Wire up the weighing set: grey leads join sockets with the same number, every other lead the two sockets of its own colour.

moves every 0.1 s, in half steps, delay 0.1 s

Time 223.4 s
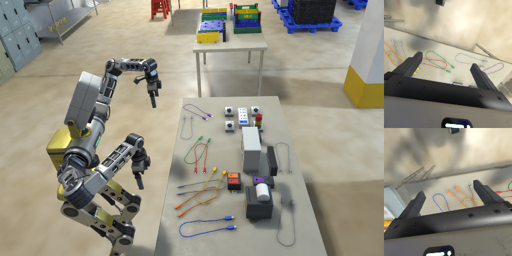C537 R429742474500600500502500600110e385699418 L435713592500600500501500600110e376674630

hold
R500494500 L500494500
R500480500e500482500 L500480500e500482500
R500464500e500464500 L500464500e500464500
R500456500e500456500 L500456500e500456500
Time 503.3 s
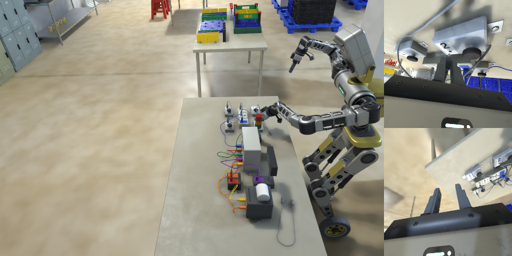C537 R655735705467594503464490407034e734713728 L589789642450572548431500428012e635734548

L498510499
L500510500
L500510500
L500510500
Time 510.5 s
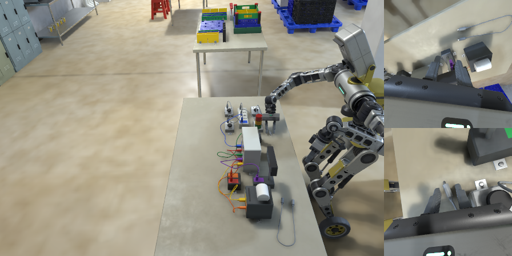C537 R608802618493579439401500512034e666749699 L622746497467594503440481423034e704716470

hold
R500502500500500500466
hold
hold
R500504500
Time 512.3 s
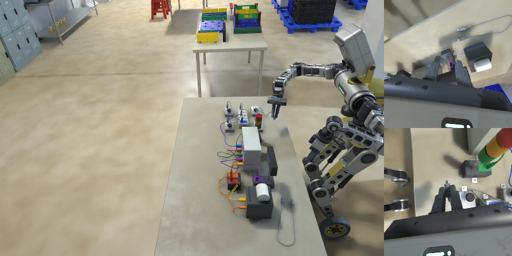C537 R613773621479582446404473496013e667734708 L622746496467594503440481422034e704716470

R440456529530472542500
R437464532533472540500
R436472535535472539500
R436478535538472538500e488476492
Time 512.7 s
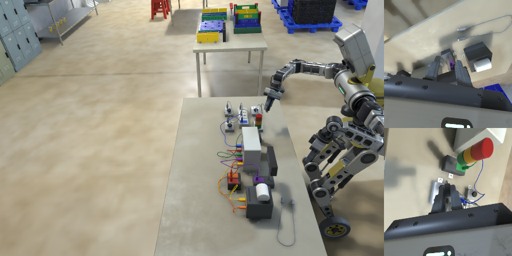C537 R599761628461583460424446464013e664728707 L622747496467594503440481422034e704716470

R434486535541474537500e487478489
R432492534541474535500e485482487
R431498536544474532500e487488487
R430500538545474530500e486490485
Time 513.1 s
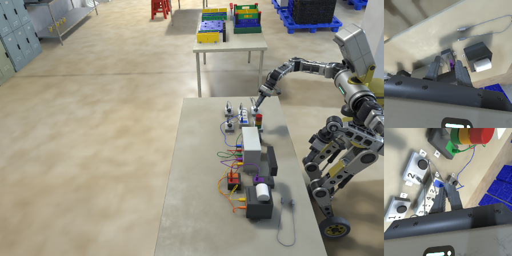C537 R585757636445580474449444434013e661723705 L622747496467594503440481423034e704716470

R430506538546476528500e485492482
R430512538548476527500e484494480 Le502504501
R430522538549478525500e482502477
R436536535548480520500e483508475
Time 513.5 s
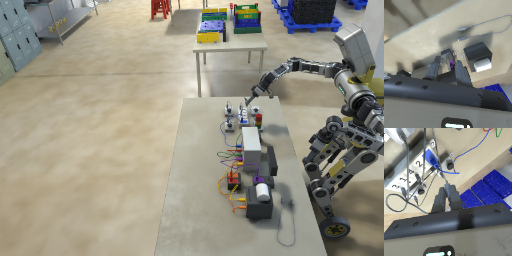C537 R571758643434574487471460413013e657721701 L622746496467594503440481422034e704716470

R448552529545482517500e485516476
R466568520539486515500e487526477
R482576511528490509500e492534480
R494574504517494506500e498536487
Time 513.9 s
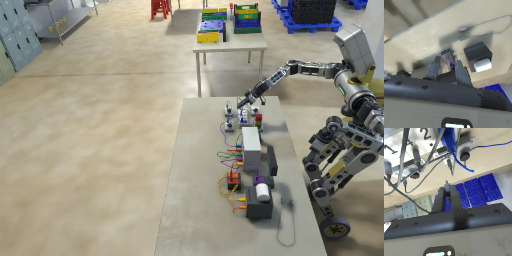C537 R558769651424565503490493401013e654725696 L622747496467594503440481422034e704716470

R508566501e502530494
R520552498
R528532497
R532516498
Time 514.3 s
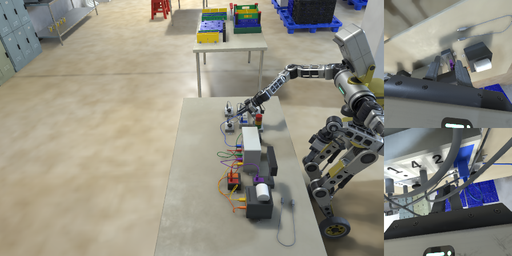C537 R559783651422563506493501400013e654731694 L622747496467594503440481422034e704716470

R528506499
R517502499
R508502501
hold
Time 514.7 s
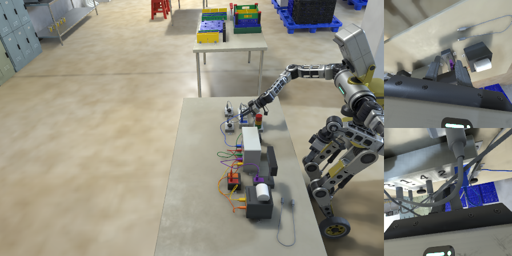C537 R564785651422563506493500400013e656733697 L622746496467594503440481422034e704716470

hold
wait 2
R502504501
R503508503
R501510503
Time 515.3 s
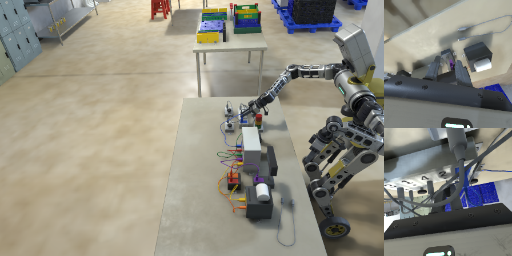C537 R565785651422563506493500400013e657733697 L622747496467594503440481423034e704716470

R500510500
R501510498
R502514501
R502518501
